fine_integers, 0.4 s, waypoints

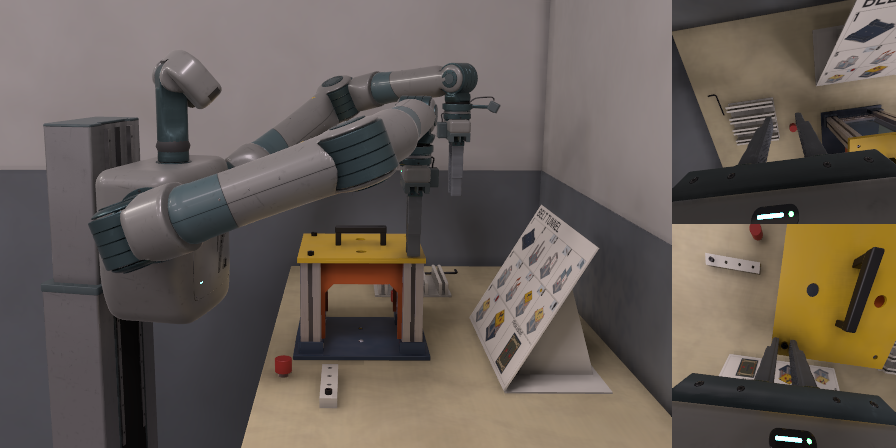R 517 71 218, 0 0 -100, -22 98 0, 20. L 564 450 278, 0 0 -100, 21 -98 0, 42. Base. Camera 720 -1487 580, -22 96 -20, 97 22 0
51710,7059,21845,3406,-31202,-8,1980,56426,45029,27762,31227,3315,-26,4178,0,0,0

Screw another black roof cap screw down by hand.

51698,7013,21829,-5244,-30950,6,0,56444,45013,27755,31232,3317,-27,4178,4,-3,1
